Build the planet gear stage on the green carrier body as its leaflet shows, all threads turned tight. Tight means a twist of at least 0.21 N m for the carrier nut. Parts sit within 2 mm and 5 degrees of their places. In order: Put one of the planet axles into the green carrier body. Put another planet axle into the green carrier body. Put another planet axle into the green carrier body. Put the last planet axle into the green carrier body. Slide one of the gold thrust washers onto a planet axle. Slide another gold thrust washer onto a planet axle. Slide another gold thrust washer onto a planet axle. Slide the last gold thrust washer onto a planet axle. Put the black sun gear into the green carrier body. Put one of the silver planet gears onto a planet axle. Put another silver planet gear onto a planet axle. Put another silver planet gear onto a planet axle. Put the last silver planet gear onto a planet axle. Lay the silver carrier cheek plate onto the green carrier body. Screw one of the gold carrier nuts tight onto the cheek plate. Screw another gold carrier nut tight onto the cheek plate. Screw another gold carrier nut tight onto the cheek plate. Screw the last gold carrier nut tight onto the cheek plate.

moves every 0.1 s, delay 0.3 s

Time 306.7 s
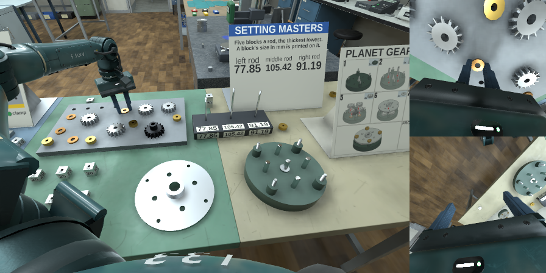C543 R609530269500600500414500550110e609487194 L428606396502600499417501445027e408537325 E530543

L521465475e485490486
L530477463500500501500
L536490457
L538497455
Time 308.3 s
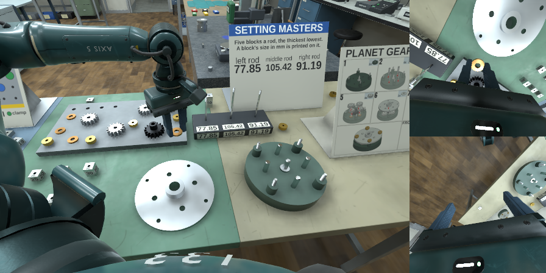C543 R609530269500600500414500550110e609487194 L486586344501600500417500445027e410528325 E530543

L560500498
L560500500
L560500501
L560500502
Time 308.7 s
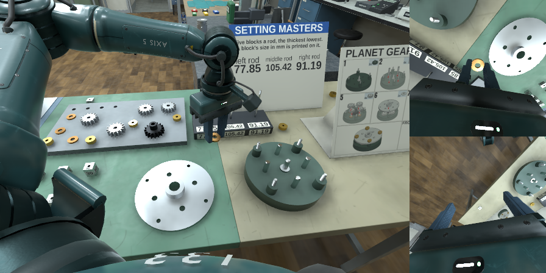C543 R609530269500600500414500550110e609487194 L511586340500600499417500445027e433522335 E530543

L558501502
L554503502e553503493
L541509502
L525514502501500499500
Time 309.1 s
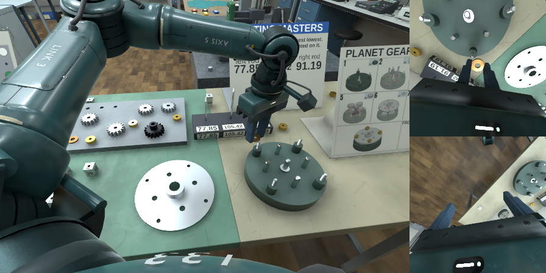C543 R609530269500600500414500550110e609487194 L537587340500600499417500445027e459521337 E530543

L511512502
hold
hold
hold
